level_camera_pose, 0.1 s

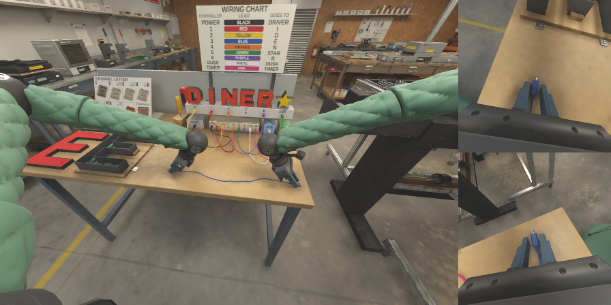R 275 492 420, 61 77 -21, -32 0 -95, 21. L -256 494 501, -63 77 10, 15 0 99, 21. Base. Head 8 38. Camera 1372, 0 62 78, 100 0 0
R569623355561577479468500405021 L436623375437577510515500599021 B500500500 E500500

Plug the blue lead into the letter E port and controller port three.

L436623375437577509514500599021
